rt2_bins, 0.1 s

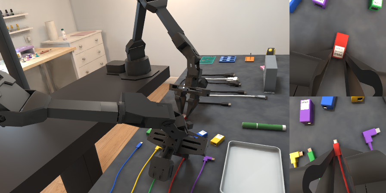R 493 -8 792, -1 44 -90, 100 -1 -2, 10. L 415 204 796, -6 -40 -92, -99 17 0, 21. Camera 695 -472 1225, -50 76 -42, 86 49 -13

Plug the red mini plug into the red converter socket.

0 128 128 128 129 128 128 235 128 128 128 128 129 130 192
